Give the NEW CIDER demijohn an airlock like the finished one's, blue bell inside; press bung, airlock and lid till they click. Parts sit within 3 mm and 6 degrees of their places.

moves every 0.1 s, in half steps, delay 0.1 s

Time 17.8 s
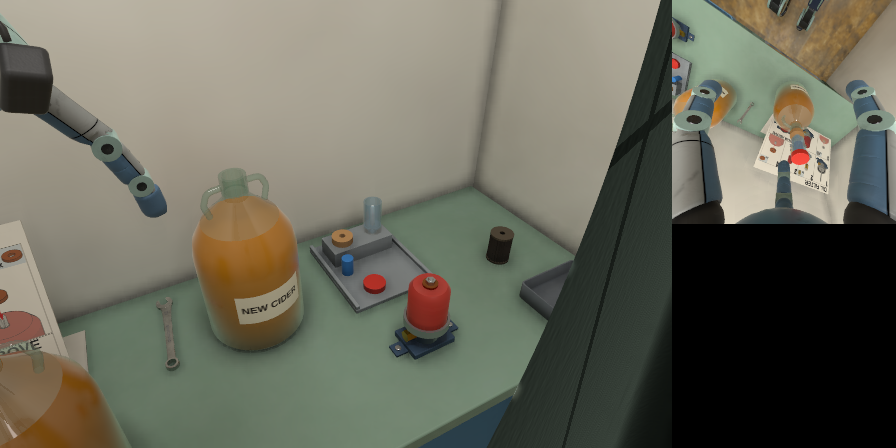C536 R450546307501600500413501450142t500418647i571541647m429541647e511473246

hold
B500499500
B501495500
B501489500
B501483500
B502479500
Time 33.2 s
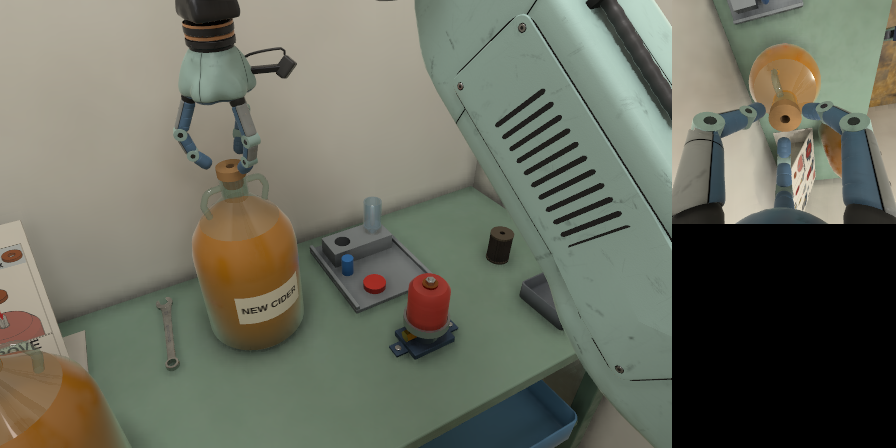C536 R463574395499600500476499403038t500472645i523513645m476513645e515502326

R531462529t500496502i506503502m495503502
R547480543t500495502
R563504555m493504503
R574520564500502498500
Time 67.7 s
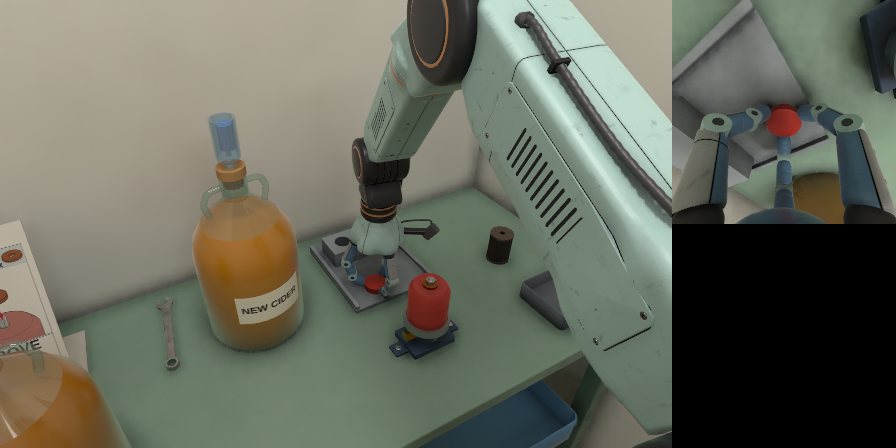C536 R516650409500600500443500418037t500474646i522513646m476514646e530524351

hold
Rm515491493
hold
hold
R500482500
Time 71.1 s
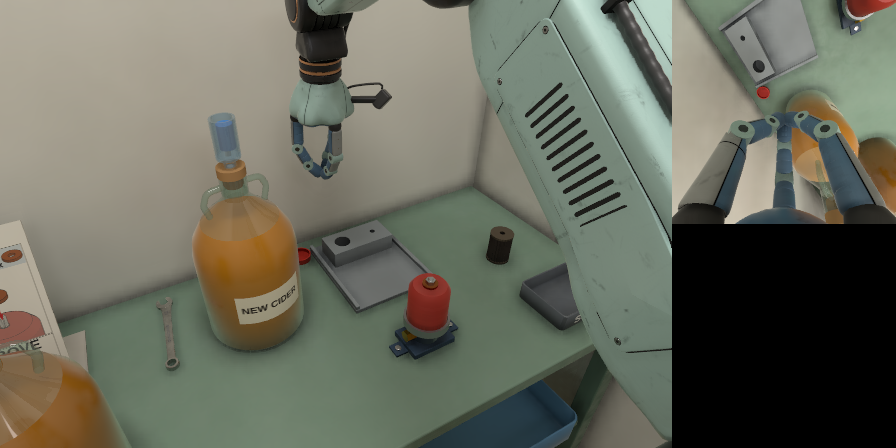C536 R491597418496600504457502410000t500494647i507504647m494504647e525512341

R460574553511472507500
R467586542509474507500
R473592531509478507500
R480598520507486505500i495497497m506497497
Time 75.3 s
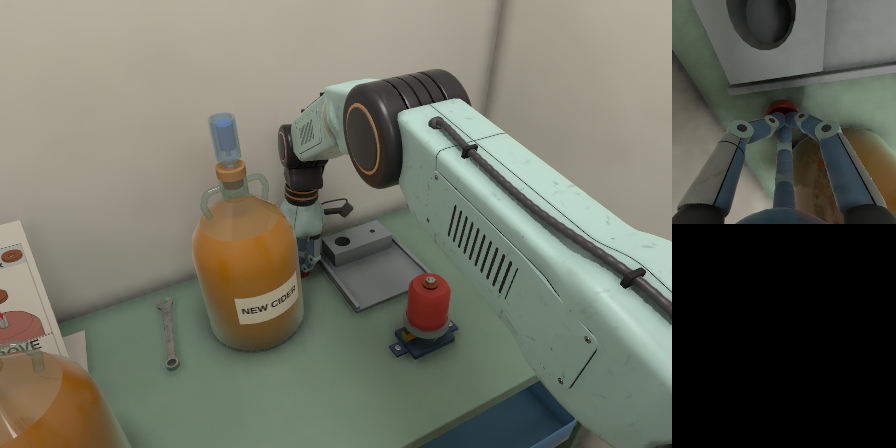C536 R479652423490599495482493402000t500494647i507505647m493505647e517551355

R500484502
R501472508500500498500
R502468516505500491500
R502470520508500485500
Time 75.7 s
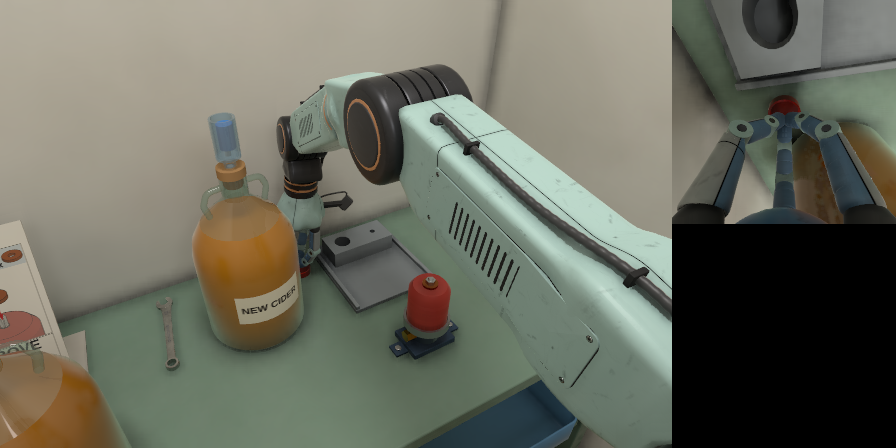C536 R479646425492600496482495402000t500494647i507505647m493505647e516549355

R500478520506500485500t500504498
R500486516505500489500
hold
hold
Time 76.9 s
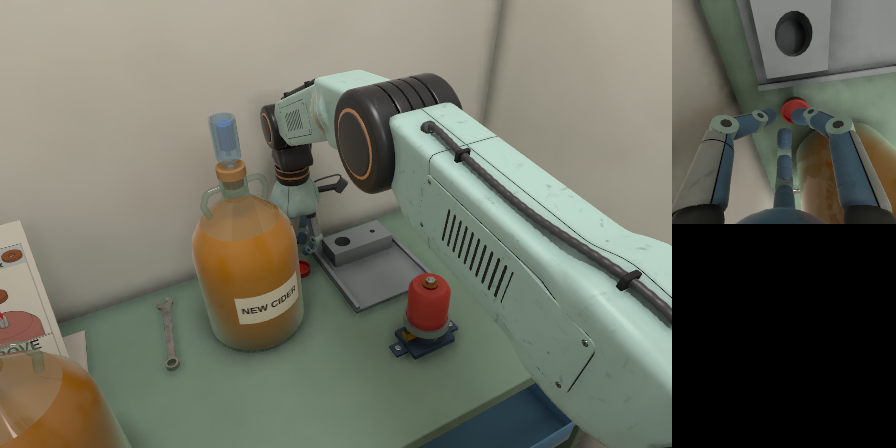C536 R479643428500600500482500402022t500481647i516510646m484510646e514552354

Ri505502499m495502499
Rt500501500i506503500m494503500
Ri507504501m493504501
Ri507504501m493504501
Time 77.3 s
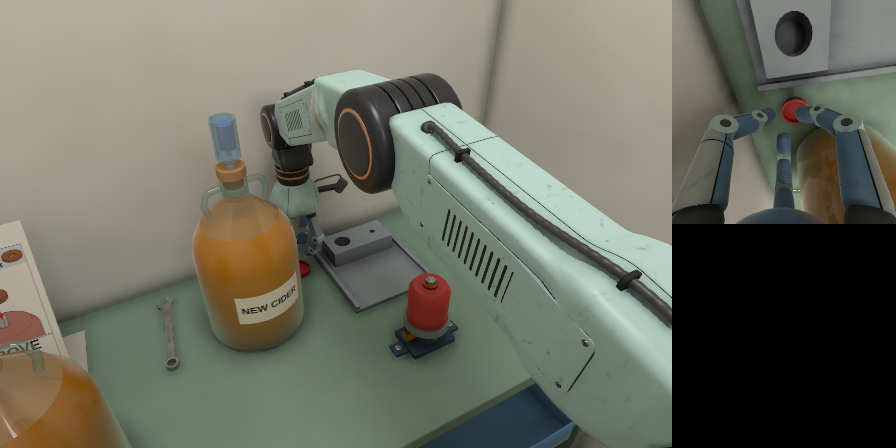C536 R479643428500600500481500402032t500481647i523513646m477513646e514552354

Ri507504501m493504501
Ri507504500m493504500
Ri507504500m493504500
Ri505503500
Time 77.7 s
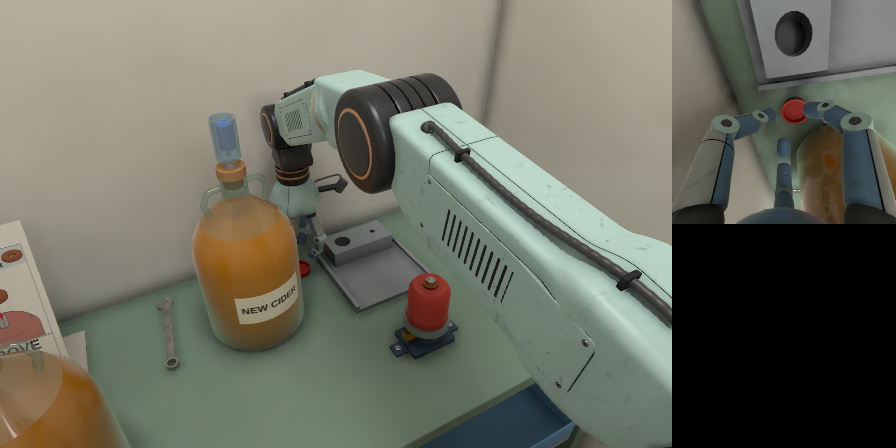C536 R479643428500600500482500402044t500481647i531518646m469518646e514552354

Rm497502500
hold
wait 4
R502514500
R504526500500502500500
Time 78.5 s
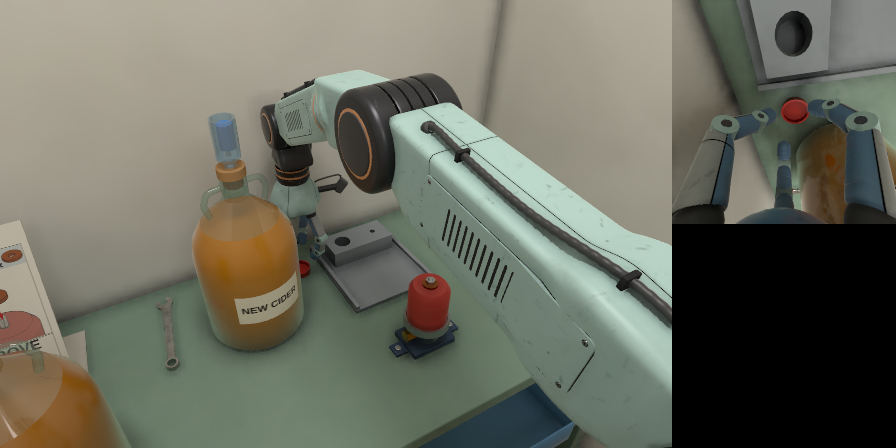C536 R480644428500600500482500402048t500481647i534519646m466520646e514552354

R504532500
R504532500502502500500
R502528500
R500518500
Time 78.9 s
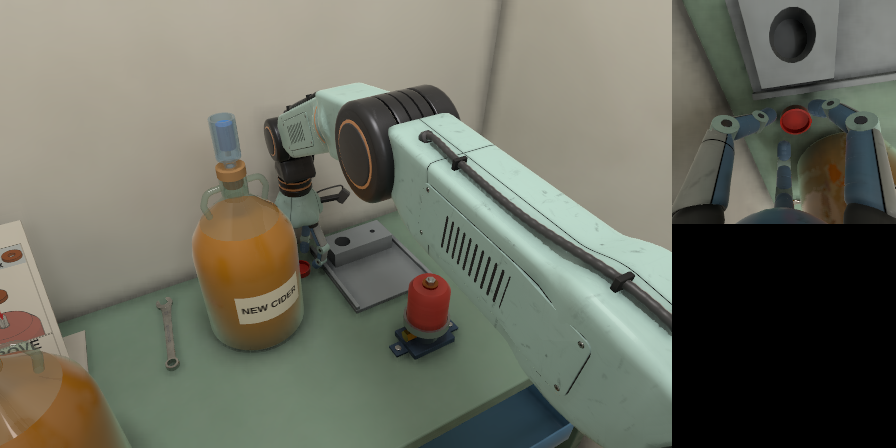C536 R480650428500600500480500402048t500481647i534519646m466520646e514556355

R500512500
R500510500
hold
hold
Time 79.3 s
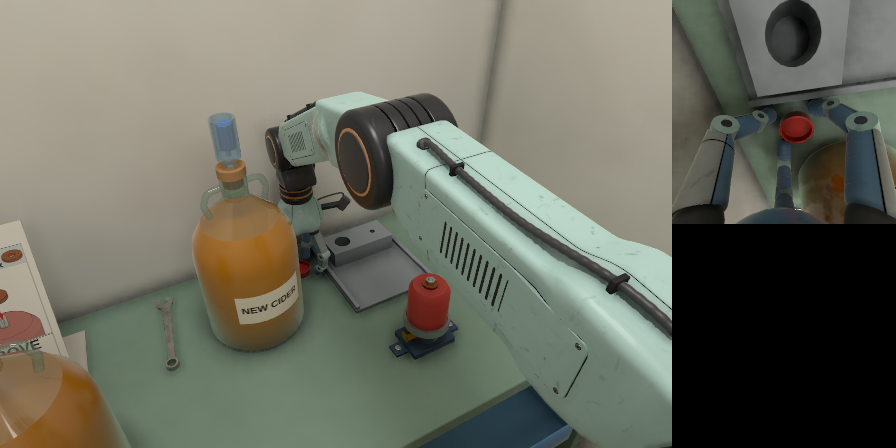C536 R480653428500600501480501402048t500481647i534519646m466520646e514557355

R500504500
R500506500
hold
Rm499500500
Rm499500501
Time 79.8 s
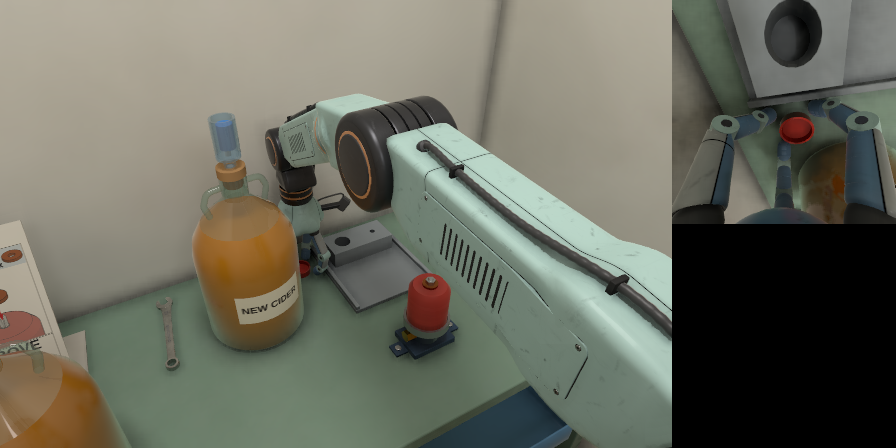C536 R480653428500600500480500402049t500480647i534519646m466519647e514558355

Rt500499500
hold
R500504500
R500502500
hold
Rt500501500
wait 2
Ri498499501m502499501
hold
R500502500
hold
Ri499500500m501499500
hold
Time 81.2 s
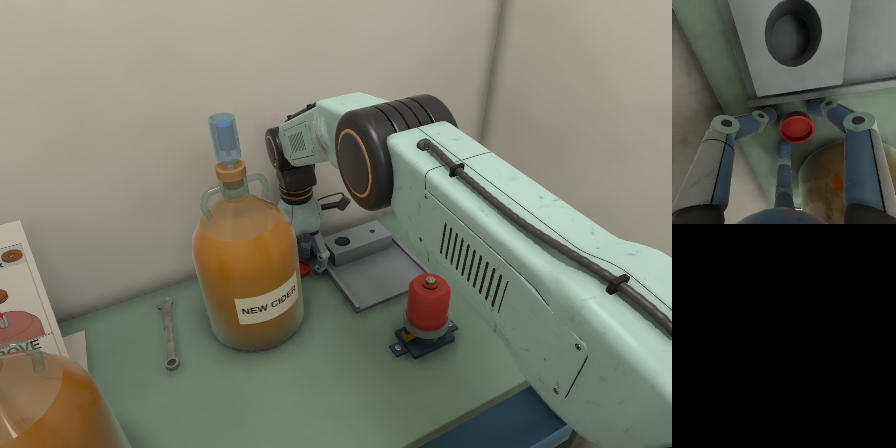C536 R480653428500600501480501402047t500481647i533519647m468518648e514557355

Ri501500500
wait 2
R500502500
R500500500
hold
Rm501499500
hold
Rm501499501
Ri496498500m498501499
Ri498499501m505497499
Ri498499501m502499501
Ri498499501m502499501
Ri497500501m502499501
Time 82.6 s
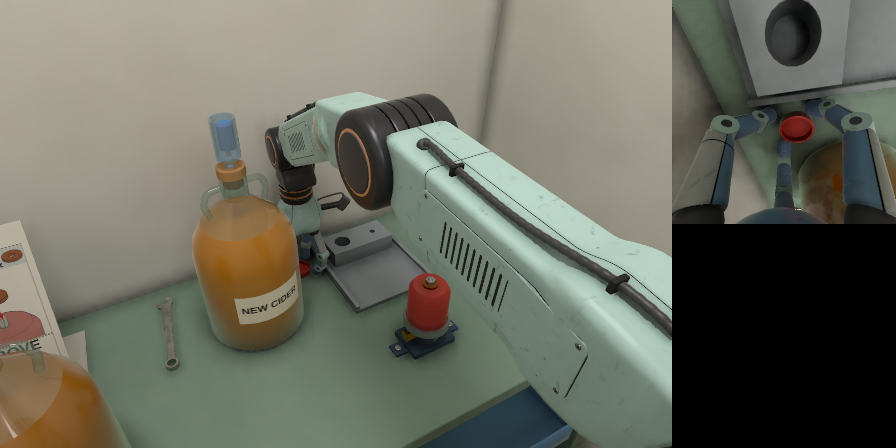C536 R480652428500600501480501402044t500481647i531518648m470517648e514557355

hold
Ri497500501m502499501
Ri497500501m502499501
Rm503498500
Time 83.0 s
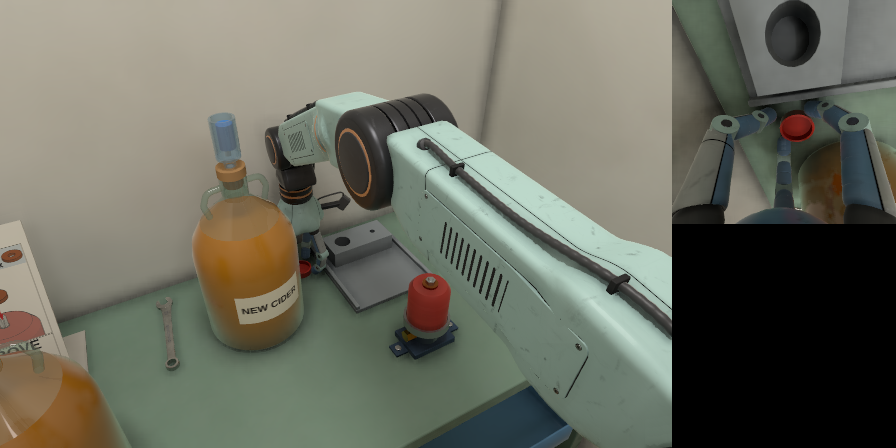C536 R480652428500600500480501402041t500481647i530518649m472516649e514557355

Rm504498500
Rm504498499
Ri498500500m504498499
Rm505498499
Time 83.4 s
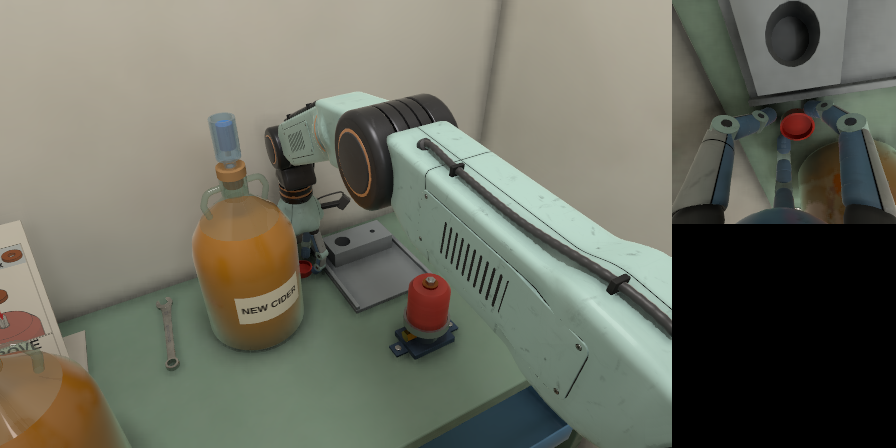C536 R480652428501600500480501402039t500481647i530517650m474514649e514557355

hold
Rm503500500
R500500500
R500490500i498500500
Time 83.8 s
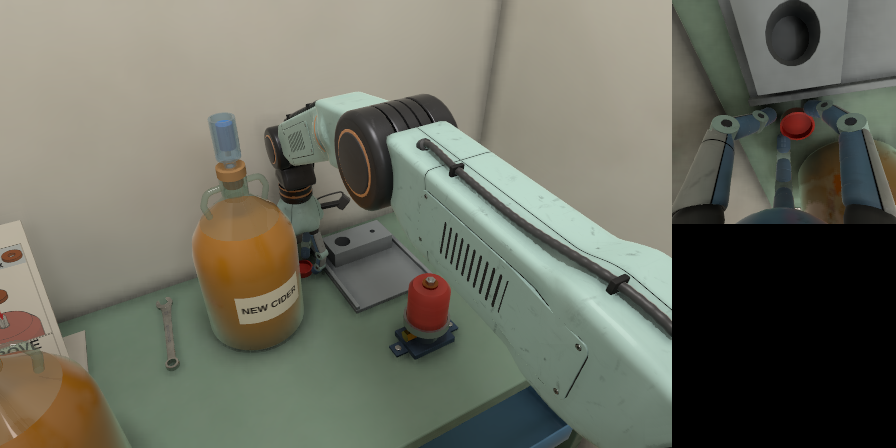C536 R480652428501600500480500402038t500481647i530517650m475514649e514557355

R500480500
R500474500i498499500
R500478500
R500490500
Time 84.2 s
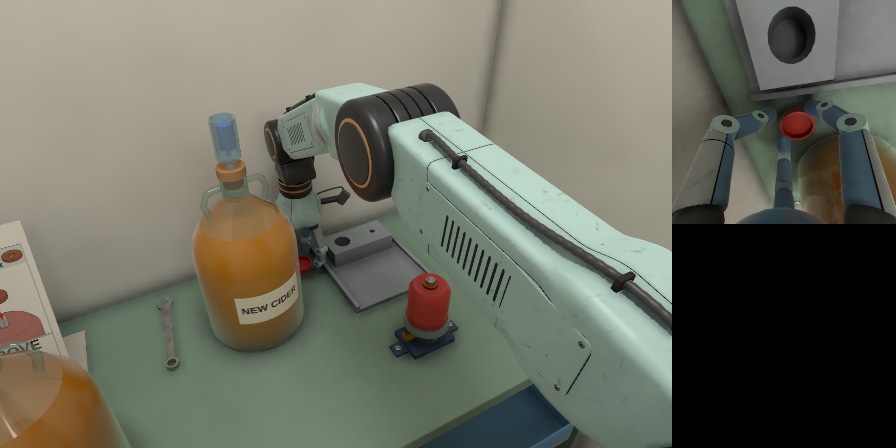C536 R480648428500600501480501402039t500481647i531517650m476514649e514553354

hold
hold
R504482502
R510462503
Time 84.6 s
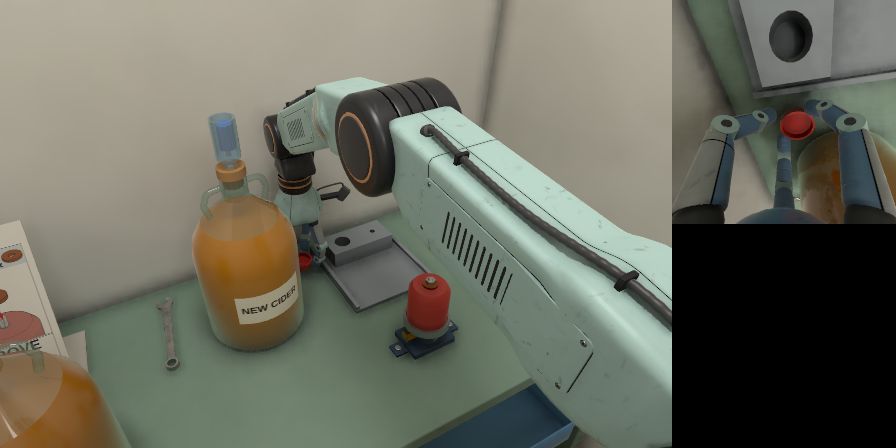C536 R480647428500600500480501402039t500481647i531517650m476514649e515552354

R522444498
R535438486
R549446472
R560462459
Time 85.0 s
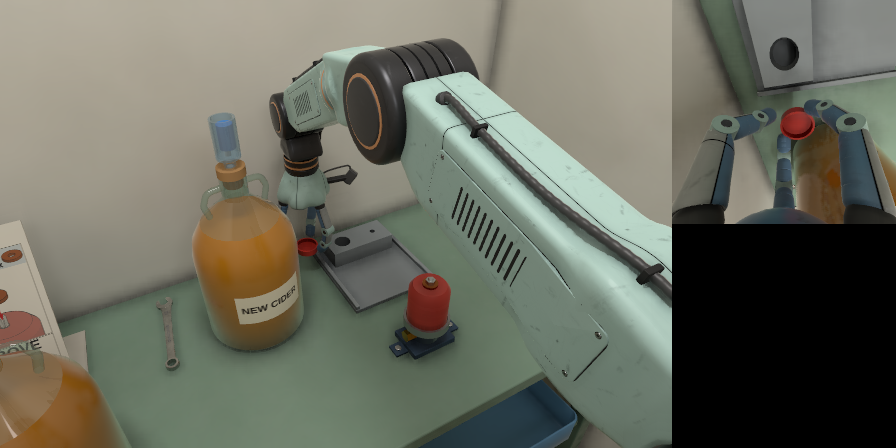C536 R488634425500600501480501402039t500481647i531517650m476514649e519535352

R559476451504500498500
R554484448512498497500
R543490451522498496500
R531494454530498495500
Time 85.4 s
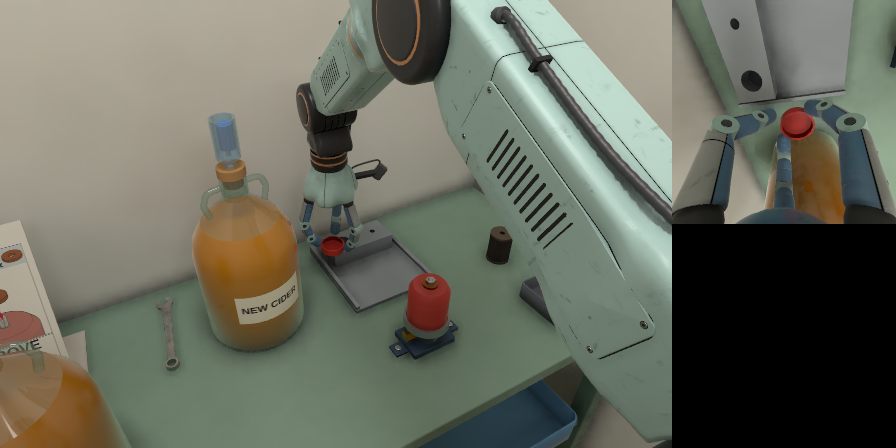C536 R499630416501600508481508402039t500481647i531517650m476514649e524515343

R521496457534498494500
R516498462536498494500
R510500467530498497500
R505500473524498497500
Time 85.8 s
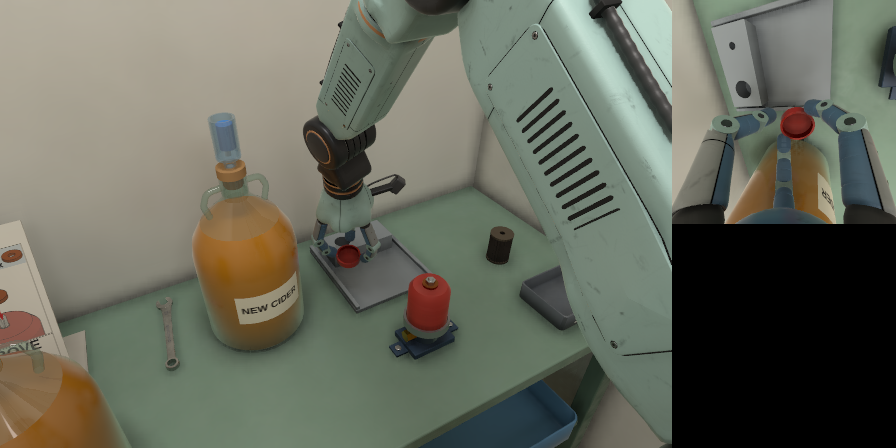C536 R504629407504593536483536408039t500481647i531517650m476514649e525504334

R506502479520498496500
R506502479520498496500
R505502477522500496500
R503502477522500496500
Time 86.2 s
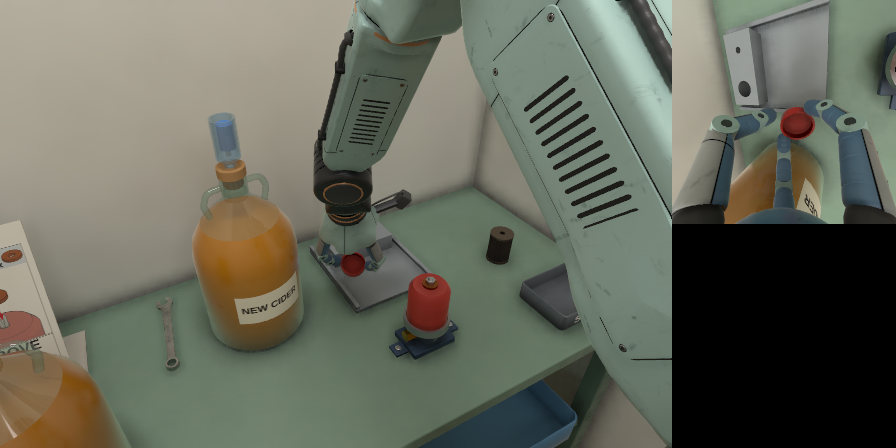C536 R505629403506587548486548414039t500481647i531517650m476514649e523502330

R503504477524498497500
R505504475530498497500
R505506471536498496500
R502508468538498496500
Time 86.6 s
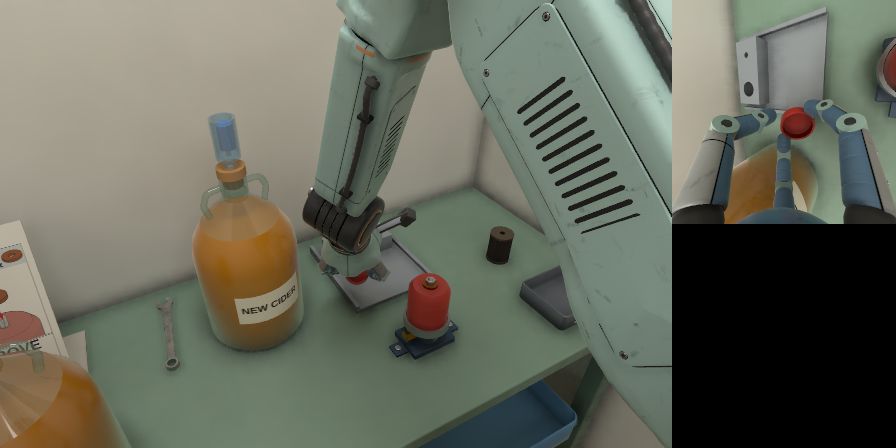C536 R506630397508573568489568428039t500481647i531517650m476514649e518503329

R500510468538496496500
R500514468538496494500
R500518468538498496500
R498520468538498496500
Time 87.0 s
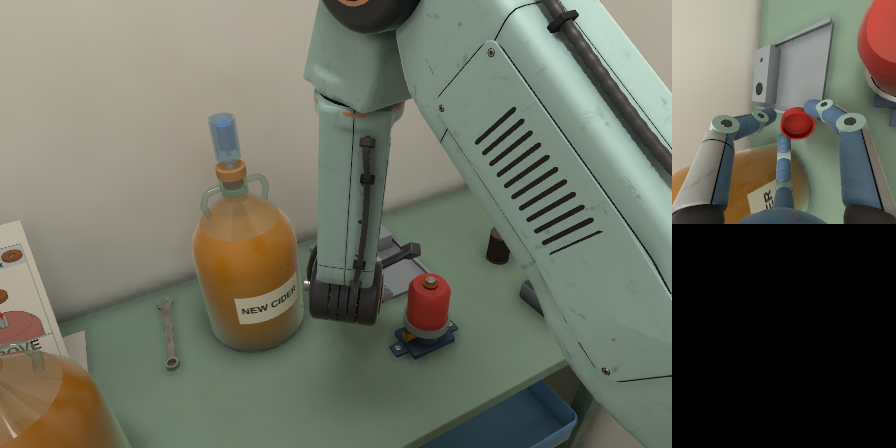C536 R506631391507555583493584446039t500481647i531517650m476514649e508513331

R497522470540498494500
R497526470540498494500
R494528466538498494500
R492534463538498494500
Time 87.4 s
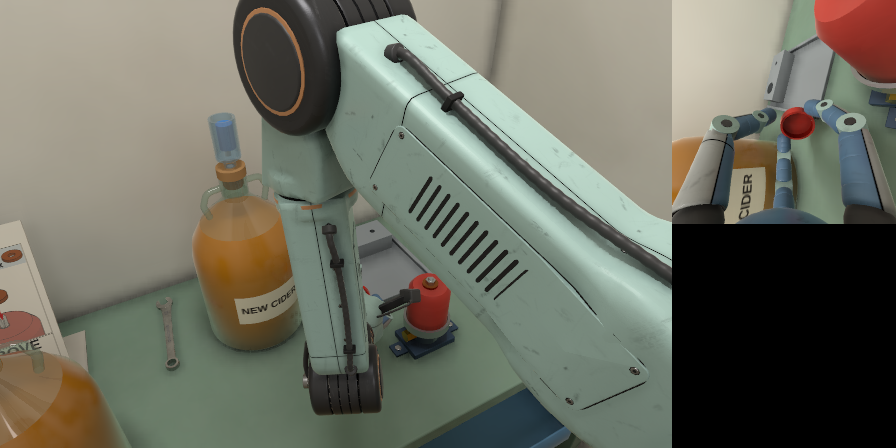C536 R505635384506529595497596471039t500481647i531517650m476514649e493534333

R492534463534500496500
R492530467520500498500
R495522476508500497500
hold
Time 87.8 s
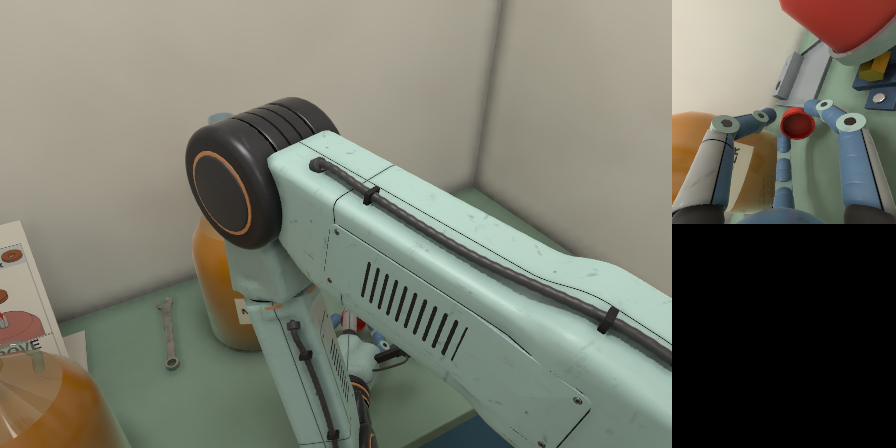C536 R502641377505510599499599490039t500481647i531517650m476514649e484551330

R500504498502500500500
hold
hold
R500508500
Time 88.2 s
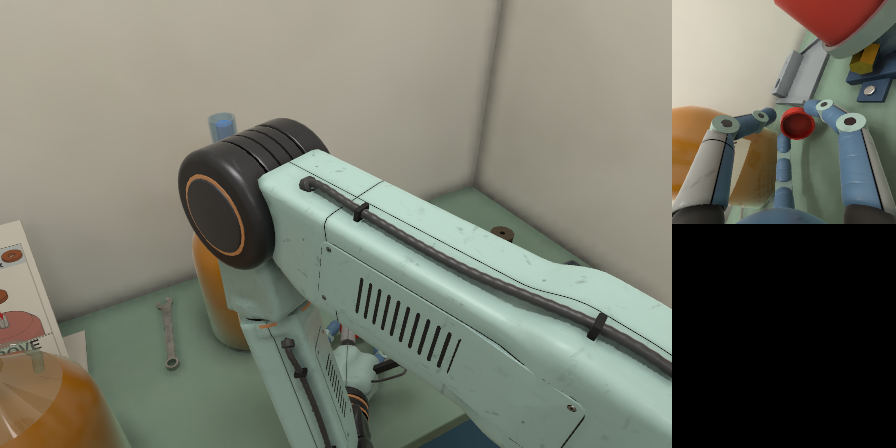C536 R502642376506509599500600491039t500481647i531517650m476514649e484553330

R500518500
R500518500
R500512500
R500508500
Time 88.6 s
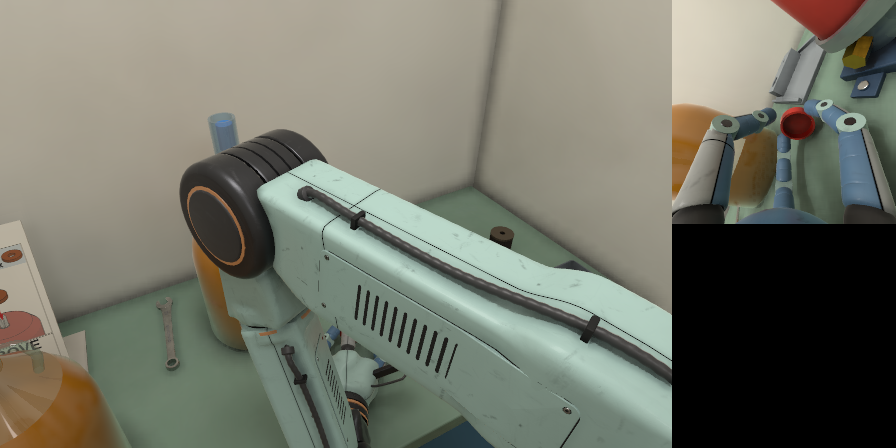C536 R502645376506509599500600491039t500481647i531517650m476514649e483556330

R500508500
hold
R500502500
hold
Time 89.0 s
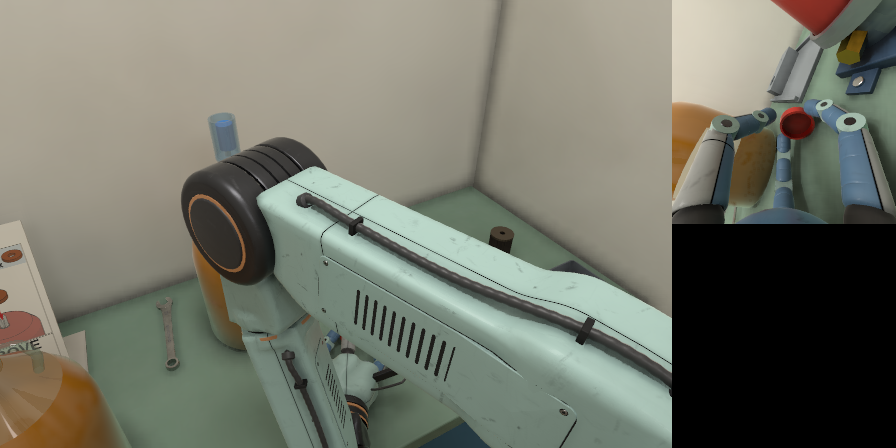C536 R502646376506509599500600491038t500481647i531517650m476514649e483557330

hold
R500500496
R499500494
R501502494
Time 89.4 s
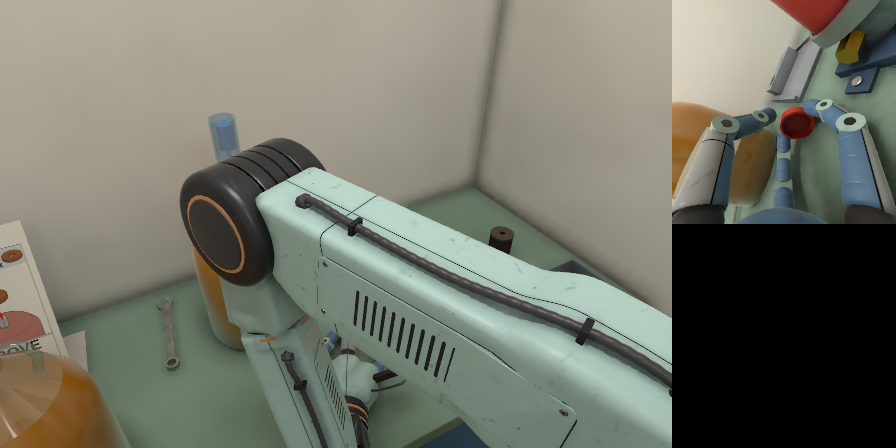C536 R502647375506509599500600491038t500481647i531517650m476514649e483557330

R501502492
R499500492
R499500494
R500500496
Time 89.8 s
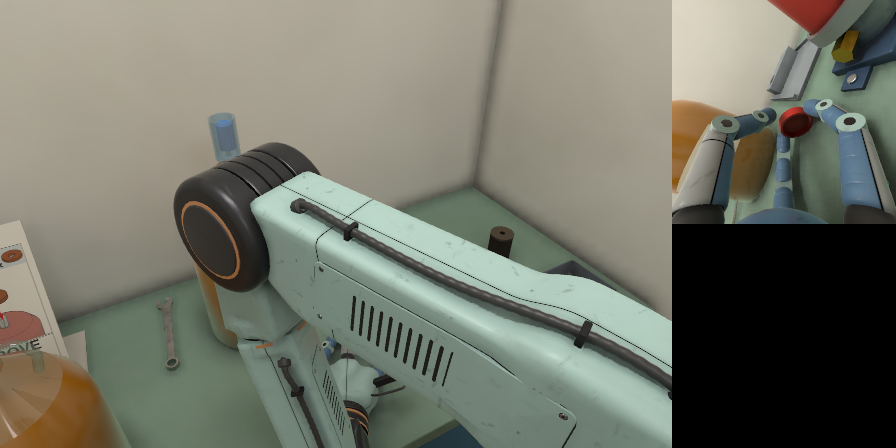C536 R502647374506509599500600491038t500481647i531517650m476513649e482558329

hold
hold
R499502494498502500500
R499502490496502500500
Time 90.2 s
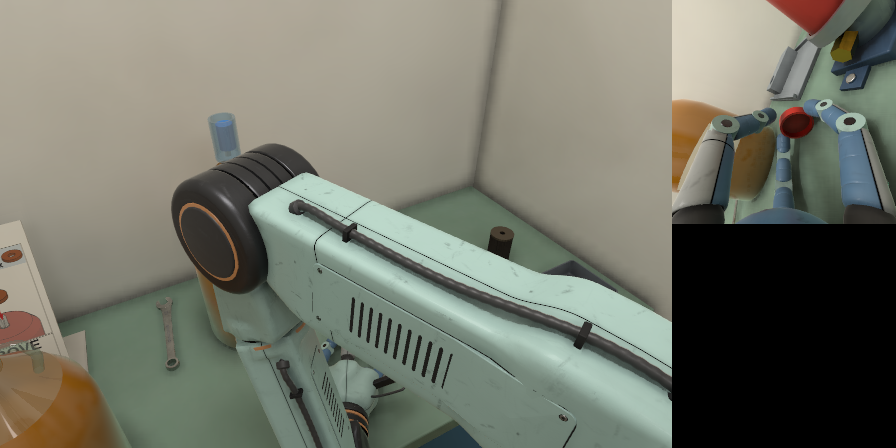C536 R502647373506510599500599490038t500481647i531517650m476513649e481557328

R499502488496500500500
R501502488494500501500
R500502486494500501500
R500502486494500501500
